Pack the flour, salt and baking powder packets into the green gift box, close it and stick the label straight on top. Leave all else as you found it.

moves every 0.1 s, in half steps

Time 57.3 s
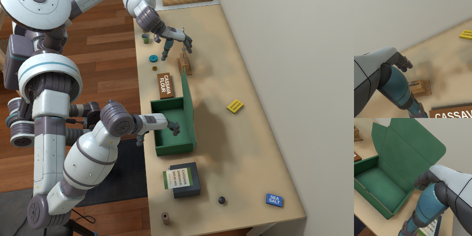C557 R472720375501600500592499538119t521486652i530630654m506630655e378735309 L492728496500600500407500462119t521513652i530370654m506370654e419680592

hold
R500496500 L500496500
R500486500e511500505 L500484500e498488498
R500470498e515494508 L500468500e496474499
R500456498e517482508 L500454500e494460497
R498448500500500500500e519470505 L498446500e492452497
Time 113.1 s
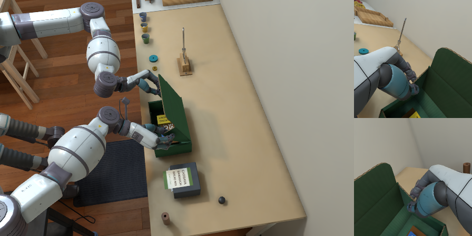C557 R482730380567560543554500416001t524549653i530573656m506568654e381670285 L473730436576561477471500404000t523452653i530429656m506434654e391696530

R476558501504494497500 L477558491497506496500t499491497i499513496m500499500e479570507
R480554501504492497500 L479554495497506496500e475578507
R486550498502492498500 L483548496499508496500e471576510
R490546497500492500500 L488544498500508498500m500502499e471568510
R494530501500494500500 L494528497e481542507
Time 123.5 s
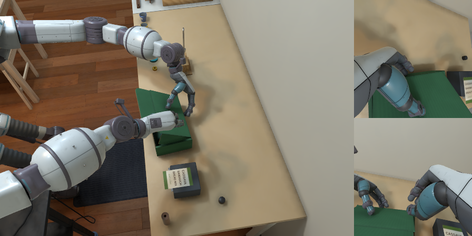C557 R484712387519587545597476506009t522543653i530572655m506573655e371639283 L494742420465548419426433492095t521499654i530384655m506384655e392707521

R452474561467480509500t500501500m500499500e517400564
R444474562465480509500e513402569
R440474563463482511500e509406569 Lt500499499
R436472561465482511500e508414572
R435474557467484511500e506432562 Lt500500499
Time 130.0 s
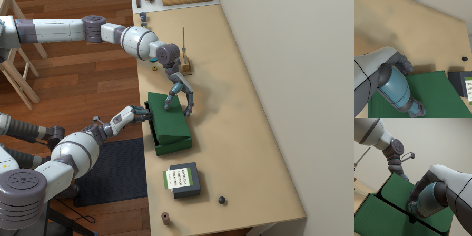C557 R458740411577555532551417521000t521550652i530564654m506563652e394663299 L492742420469552420421439490095t522500654i530384655m506386655e390709525

R500514498t500501500i500499500m500503502 L491508495503500490500t499500500
R498512498498500502500t500500499 L491510495503500490500m500501500
R495508495t500501500 L491512495502500488500
R491504491 L491512495502500486500t497500500m499500500
R480500485t501503500i500499500 L491514495504500485500
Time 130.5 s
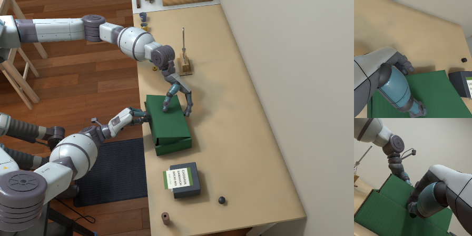C557 R455742410576557531553418521000t521548653i530564654m506564653e393664298 L491744420476557421415448489096t523501654i530384655m506386654e388710529

R468496476 L492512497504500483500m499499500
R457492469i499498499 L492512497505500481500t496498499
R459492463e465496462 L492510497505500481500m500498500e489504520
R484500440500506500500t500499500i500502500m500503500e458498455 L494510499505500481500e489502520
R517510415502510498500t500493500i500509500m500509500e447504449 L494512501505500479500t497498500e489504520
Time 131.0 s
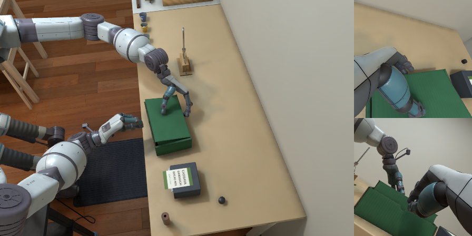C557 R448741399577557530553418520000t521548653i530566655m506568654e385664289 L490746419485563424408462487096t522501653i530384655m505384654e385711533

R536516396502512498500t500489500i500507499m500512500e440510446 L496514499505500481500
R538516394501512496500t500490500i500512500m500510500 L495512497504500481500
R536512394501512496500 L496510499504500483500
R534514396501512496500 L496512501504500483500
R534514396501512496500 L498508498502502486500
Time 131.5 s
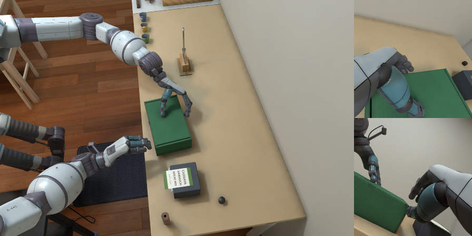C557 R458745373582553523552415513021t521537653i530579654m506579654e370667276 L489748419494567426404477486095t521500653i530384655m505384654e383713536

R534516396501512496500 L498508498503500490500t498499501
R534516396499512496500
R534514396499510496500 Lt498499500
R531514401500510498500e461508477
R526512410500508498500
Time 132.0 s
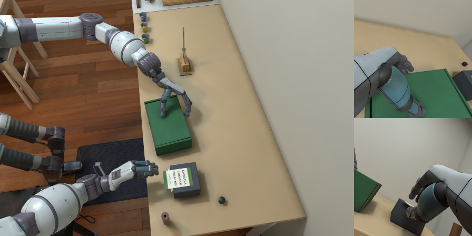C557 R466748347585551515550414509021t521537653i530579654m506579654e357670268 L489748419496567426403479486095t521500653i530384655m505384654e382714537

R521510431500506498500
R515508449500506498500 L500506500t498499500
R509504475
R503502492
hold
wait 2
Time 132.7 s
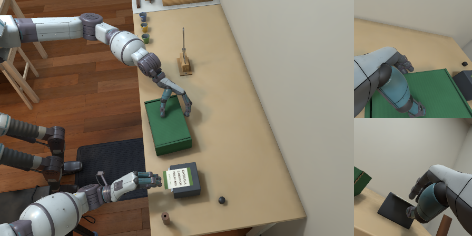C557 R468750338586550513550413507021t521537653i530579654m506579654e353671265 L489748419496567426403479486096t522500653i530384655m505384654e382714537

hold
R500500502
hold
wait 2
R519502505t500502500i500497500m500497500 L498488498502500488500
R534504512t500503500i500499500m500500501 L498472498505500477500
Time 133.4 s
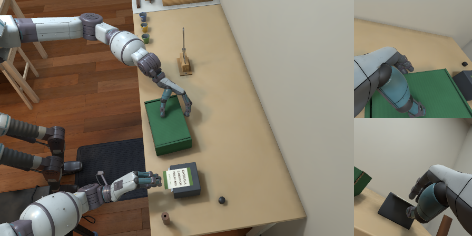C557 R469750339586550513550413507020t521538653i530578654m506579654e354671266 L489748419498568427403481486096t521500653i530384655m505384654e382714537

R542504514500500498500t501507499i500497499m500499500 L498460498506500471500
R538504509t500502500i500498500m500498500 L498458500508500473500t501500500e492494517
R533500506t500499500i500501500m500499500 L496456499508500473500t502501500e492494515
R529498504t500502500i500499500m500499500 L496458499506500473500e492498513
R519498504t500500501i500498500m500498500 L498472498e493502507
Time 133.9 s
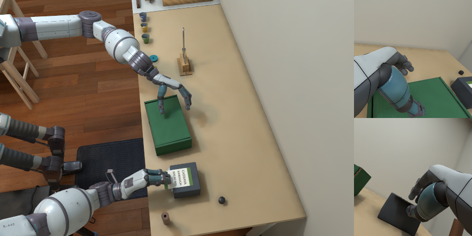C557 R479750341586549513549413507015t522541653i530576654m506577654e364669271 L489737419515571431401506485095t521500653i530384655m505384654e380713541

Rt500501500i500499500m500499500 L500492500501500494500
Rt500504498i500497499m500497499
Rt500502500i500499500m500498500
Rt500502501i500497501m500496501
Rm500496501
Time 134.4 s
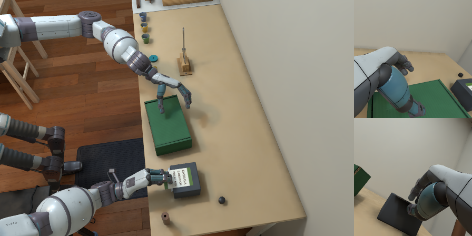C557 R480750341586549513549413507009t522544653i530573654m506573655e365669272 L489736419517571431402509485096t521500653i530384655m505384654e379714541

Rt500504500i500496500m500495500
Rt500505500i500494500m500494500
Rt500505500i500494500m500494500
Rt500501499i500499499m500499499
Rt500505498i500498498m500498498
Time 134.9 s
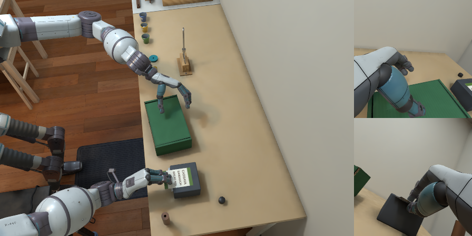C557 R479750341586549513549413507001t522547654i530569655m506568656e365669272 L489736419517571431402509485096t521500653i530384655m505384654e379714541

R502504500t501508497i500496498m500497498
Rt501509497i500494498m500496498
Rt501507498
hold
hold
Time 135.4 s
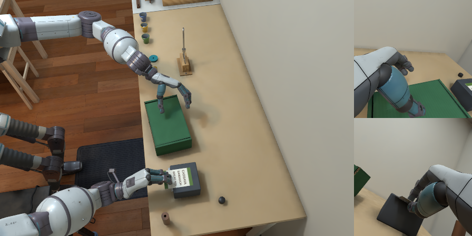C557 R480750341586549513549413507000t522549653i530569654m505569655e365669272 L489736419517571431402509485096t521500653i530384655m505384654e379714541

L500500500
R500500500 L500500500500502500500t500498500m500502500
R500488500m501496498 L501500504502506498500t500495500i500504500m500505500
R498476498 L501498508505512495500t500491500i500507500m500508500
R494462499t500506498i499494498m500496498 L502496512511518490500t500490500i500510500m500510500
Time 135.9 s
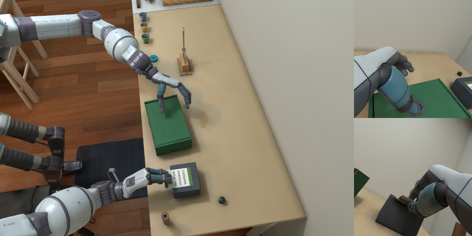C557 R480748341586549513549413507000t522550652i530568654m506568654e363668271 L489736420515572432401511490086t521495653i530388655m505389654e379712542

R490452497 L502492512513522488500t500489500i500510500m500511500
R488442498m500497499 L500492512514524486500t500489500i500510500m500511500
R485440496 L500494512515524488500t500490500i500511500m500511500
R484440500 L502494512515526488500t500491500i500511500m500511500
R483440506 L502496512513526488500t500491500i500511500m500511500e506454511
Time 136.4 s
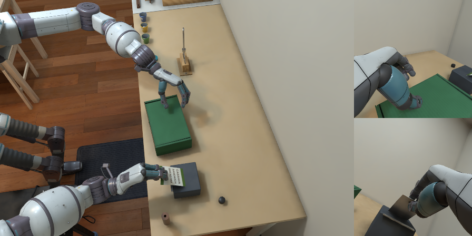C557 R476734341586550512549413507000t522550652i529567654m506567654e351667265 L489735423510578439403522512053t522479653i530405655m505407655e380704545

R482440519 L500496512513526488500t500491500i500511500m500511500
R484440530 L499494510513524488500t500491500i500511500m500510500
R488450548500498500500 L499494508513526488500t500490500i500511500m500510500
R493464566 L499496506513526488500t500490500m500505500
R501482585500496500500 L499496506512526486500t500490500i500507500m500505500
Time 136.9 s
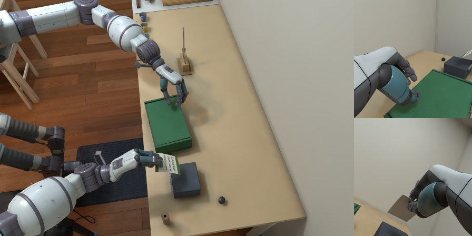C557 R473721350586550513549413508000t522550652i529567654m506567654e348665264 L489734426506584446411529535022t522465653i530422655m505422655e381696547

R507492598500496500500 L499498506510526486500t500498499i500504499
R510500606500496500500e604456565 L499498508511528488500t500501500m500501500
R511502608500496500500e605460573 L499496508511528488500t500498500i500501500m500501500
R511500608500496500500 L499494508511528488500t500497500i500502500
R508500606500496500500 L499496510511526488500t500499500i500500501
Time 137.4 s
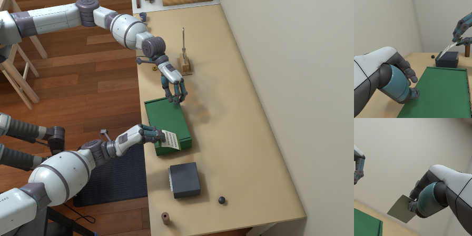C557 R475720373585550516549413509000t522550652i529567654m506567654e372655279 L489733427504588452424534556014t522460653i530426655m505425655e382699545

R508502606500496500500 L501494510509526489500t500499500i500500499
R510502606500494500500e579486578 L503494510507524491500i500499500
R511500608500494500500e576486583 L503496510505518493500e507502489
R510502604t500505498i500497499m500498499e572492583 L501498508505514495500
R506510588500496500500t500502500i500499500m500499500e558502571
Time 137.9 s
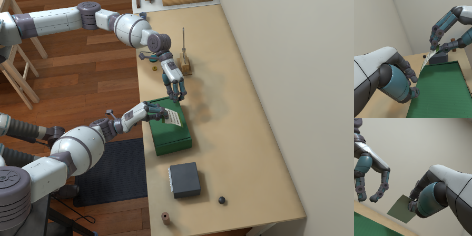C557 R478720402584550520548413511000t522550652i529567654m506567654e392652299 L489732430502590457440535572012t522459653i530426655m505425655e383701542

R503522568t500499500i500501500m500501500e546510558
R501536536e531518536 L500504500500500500500
R498540514t500499500i500501500m500501500e521526523
R488548498t500499500i500501500m500502500e511530507
R479544495t500496500i500503500m500503500e506528501
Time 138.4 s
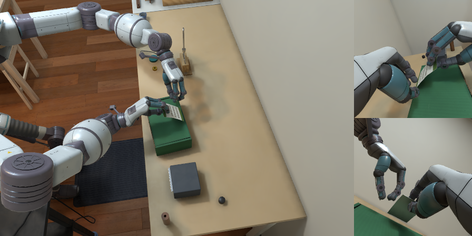C557 R477729411584550521549413512000t522549653i529568654m506568654e399658308 L489733430502591458441535573012t522458653i530426655m505426655e384701541

R477534493t500493500i500505500m500506500e504518501
R475536495t500492500i500505500
R475536495t500493500
R477534495t500495501 L500500500
R485522496
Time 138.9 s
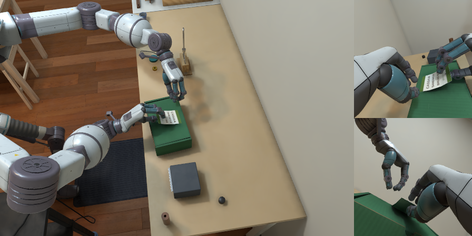C557 R472737410584550521548413512014t521540653i529574654m506574654e400663308 L489732431502591458441535573012t522458653i530426655m505426655e384701541

hold
Rm500501500
R500500500t500501500
Rt500502500
Rt500502500 L504504487
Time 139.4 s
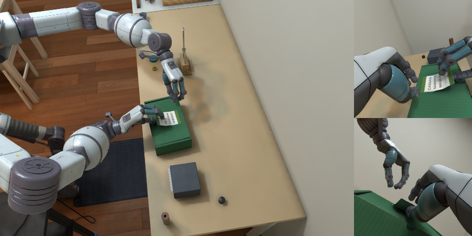C557 R470739410584550521548413512016t521538653i529574654m506575654e401664308 L489732430502591458441535573012t522458653i530426655m505426655e384701541

Rt500502500i500501501 L509510464500498500500
Rt500502500 L513516446
L514518440
L512520442502498500500e523498461
L511520446e519496463
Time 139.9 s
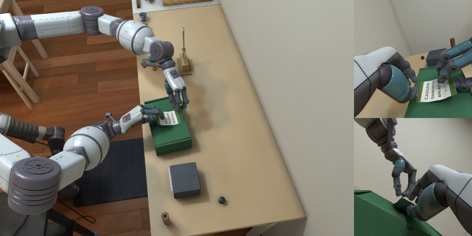C557 R470739409584550521548413512014t522541653i529575655m506575654e400664308 L492736419502591458441535572012t522458653i530426655m505426655e388702533

R500500500 L508520458
L505524475
L503528490
L502526500
L500518502
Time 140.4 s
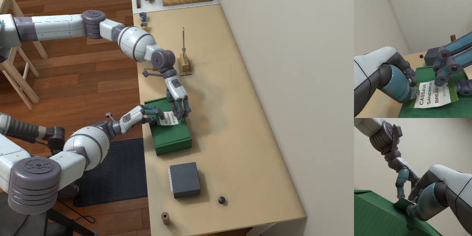C557 R471739409584550521548413512013t522541653i529575655m506575654e401664308 L493742413503591459440535572012t522458653i530426655m505426655e390704528

Rt499500499 L500516500
L496514499t499501500
L489514495
L485514494
Rt500501500 L483512492t499504502
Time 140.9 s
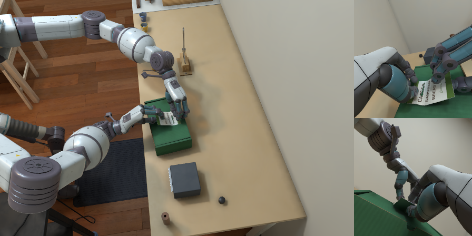C557 R470739410584550521548413512014t521540653i529575655m506575654e401664308 L491743413503591459440535572008t521454652i530426655m505426655e389705529

R502500500499500508500t500501500 L481510495t500506502
R508498501495500523500 L481510493t501508503e494498513
R512496500491500536500t500501500 L485510496t502510503
R512496500489500540500 L490510497t502511503
R510498501490500542500 Lt502512503
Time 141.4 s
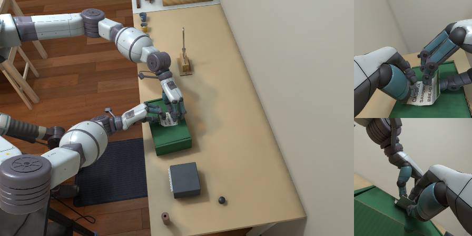C557 R472740410573566518564425516013t522542653i529575655m506575654e398655306 L488743412504591459440535572007t520453652i530426655m505426655e389705531

R510500501490500542500t500500501e483444496 L498510498t502513503
R510500501490500542500e483452494 Lt502514503
R508500501490502542500t499499500e489448506 Lt502515503
R508498499490502542500t499499500e492446513 Lt502515503
R508498501490500542500t499498500e494456513 Lt502515503
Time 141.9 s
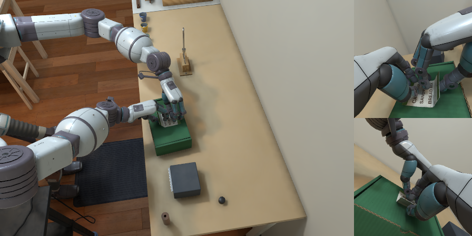C557 R472741410545589511586454521013t522542653i529575655m506575654e395643307 L488743411504591459440535572010t522456653i530426655m505426655e389704531

R504500499492500533500e495476507 Lt502514503
R502500500496500519500t498499500 Lt501515503
hold
hold
Lt500515502
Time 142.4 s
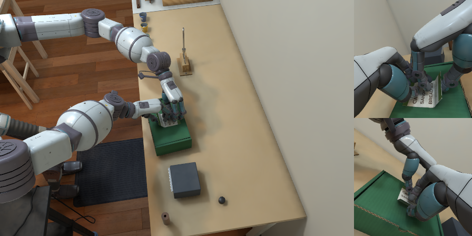C557 R472741410530595508592469523014t521541653i529575655m506575654e395639308 L488743411504591458440535572011t522457653i530426655m505426655e389704531

hold
R498500498
R494500497t499498500i500501500m500501501 Lt500515503
R487500496t499495500i500504500m500504501 Lt499515503
R483498494t499494500m500504500 L494514501
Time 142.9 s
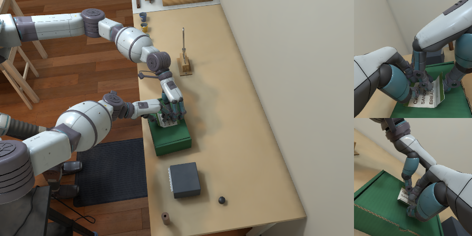C557 R471741410531595508592468523017t521539653i529576655m506576655e394639307 L488743411503591458440535572013t524459653i530426655m505426655e389704531

R473496492t500496500 L477514495
R464494487t501500500 L456514490t497514503
R456486476 L440514486t499514503e484492532
R455472464i500501500m500501500 L435514485e484490532
R457460451t500496500i500505500m500505500 L435514483e484492530
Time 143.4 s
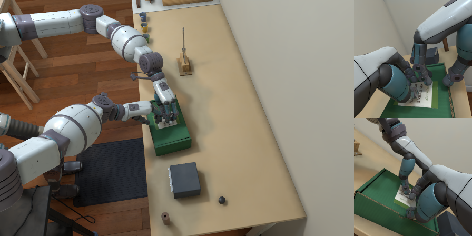C557 R462738405531595508592468523022t521536653i529579655m506579654e388638300 L478742409504591459440535572013t519460654i530426655m505426655e386702537

R462452443498500502500t500493500i500508500m500508500 L442514478t503513502e487496522
R467444436t500492500i500508500m500508500 L468512460t503512502e505496493
R470438431 L499512446498500502500t504510502e519500465
R474438425e407500428 L533514461t505507501
R478442428e410504434 L561514490t504503500
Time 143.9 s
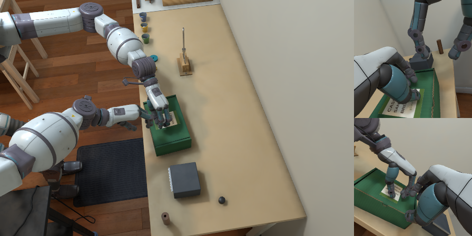C557 R452723389531595508592468523040t521528653i529588655m506589654e368634283 L473742401503591459440535572022t523468655i530426655m505426655e388700534

R486466454 L577516514t501500500
L579512519t497498500
R504502501 L580510523t496497499
L576508526t494497499
L543506536t493497499e503506492
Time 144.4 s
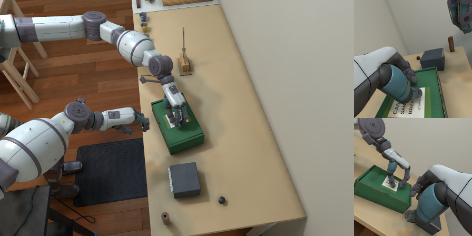C557 R451719384530595508592469524040t521528653i529588655m506589654e360635277 L492743405502591458440535572016t526462654i530426655m505426655e392705524

L509504551t492498500
L487502564t493500500
L481502565
L460504536
L439506500e476492548
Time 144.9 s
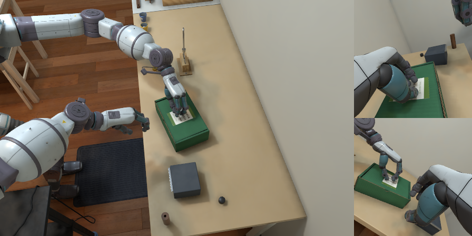C557 R451719384530595508592469524040t521528653i529588655m506589654e360635277 L490743418504591458440535572011t518457653i530426655m505426655e387706534

L427506480t500502500e480484543
L424504478t502503501
L422504478t503504501
L429502481t503503501
L452486488
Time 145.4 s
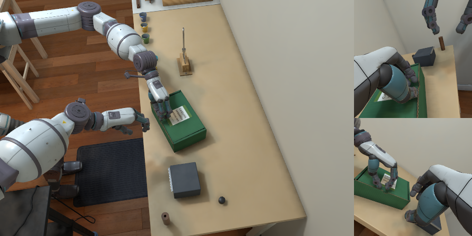C557 R451719384530595508592469524040t521528653i529588655m506589654e360635277 L471743413504591458440535572011t519457653i530426655m505426655e382702543

L475466495t503505501i500498500m500498500e498474512
L481448507t503508501i500495500m500495500
L472444518t501508500i500492500m500492500
L455444526t500508500i500491500m500491500
L448442531t499504499
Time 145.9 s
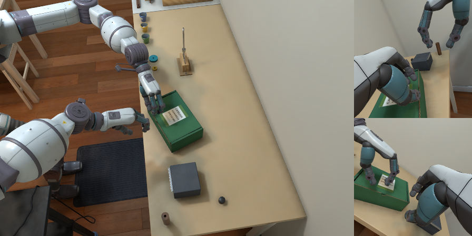C557 R451719383530595508592469523040t521528653i529588655m506589654e360635277 L463732416503591458440535572029t522468654i530418655m505418655e379696550

L442442534e468460549
L442444532e466464547
L442444532e464468545
L447446529e465472541
L466466521
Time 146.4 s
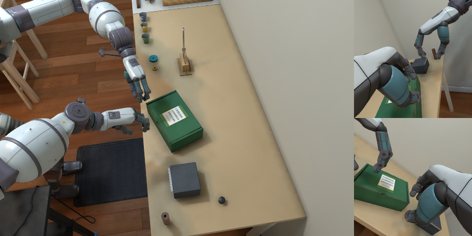C557 R451719384530595508592469524040t521528653i529588655m506589654e360635277 L449718424504591458440535572034t521469653i530415655m505414655e370687562

L487486508
hold
hold
hold
hold
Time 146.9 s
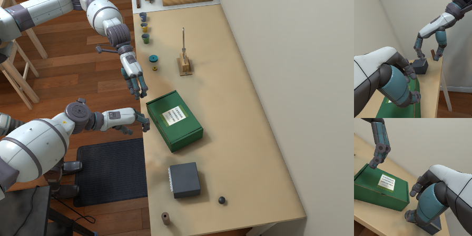C557 R451719384530595508592469524040t521528653i529588655m506589654e360635277 L448717425503591458440535572034t521469653i530415655m505414655e369686563

hold
R498498498
hold
hold
hold
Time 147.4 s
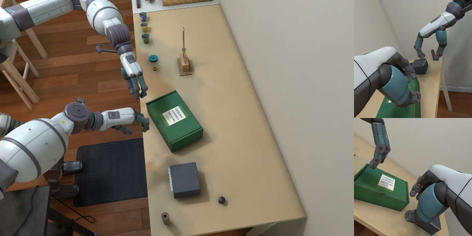C557 R450719383530595508592469524040t521528653i529588655m506589654e360635277 L447716425503591458440535572034t521469653i530415655m505414655e369686563

R527514506501500496500t500504500i500497500m500498500 L532516498500494500500t500498500i500502500m500502500
R556526511503498492500t500507500i500493500m500495500 L566532497500488500500t500495500i500506500m500506500
R575536514503496490500m500495500 L590546494500486500500t500492500i500509500m500509500
R576536512503496490500t500505500i500493500m500495500 L592548494500486500500t500491500i500506500m500506500e533514461
R570534513505496489500t500504500m500495500 L588544494500484498500t500497501i500506500m500506500e533508461
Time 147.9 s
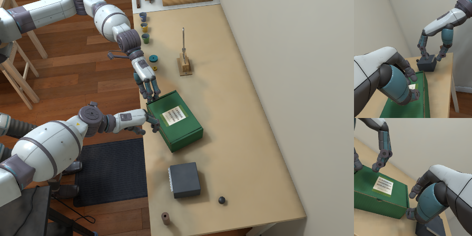C557 R463725386535593509590463525027t521535653i529581655m506583654e368638281 L463724424506591459434535567019t521462653i530423655m505422655e374690556

R568532513504496487500t500500499m500498500 L584538495502484498500t500497500i500503500
R568532513504496487500t500504499i500496499m500499500 L584538495502484498500i500503499m500502499
R571532515504496487500t500501500i500500499m500499500 L584540495500484498500t501494498i500504499m500502499
R570534513504496487500t500501500i500499499 L576546496500486498500t500499500i501500500m501500500
R568534513504496487500t500503499i500498499m500498499 L560546496500488498500i500499500e521516465
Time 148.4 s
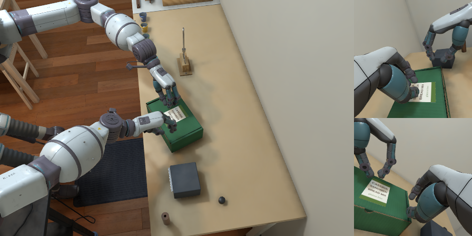C557 R481732389544589513585454526020t522538653i529577654m506580654e379647287 L484734422511591460426535558009t522457652i530428654m506426654e382694546

R552536509503496490500t501507498i500495499m500497499 L536540497
R531536506 L514534500i500499500
R513534504501498496500t500504499 L500530500m499500500
R505530503t499495502i500505502m500501501 L500524500
R500528500 L500514500
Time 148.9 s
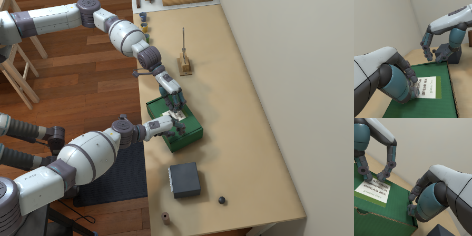C557 R489741391547587515582450527012t522543652i529574654m506577654e385655290 L488743422513591460425535556012t522459653i530426654m506426654e383698543

R500524498i500504501 L504506501
L519504509
R502512500t500496501 L537502519
Rt499494501 L548502526
Rt499493501 L548502524t499501500e512500482
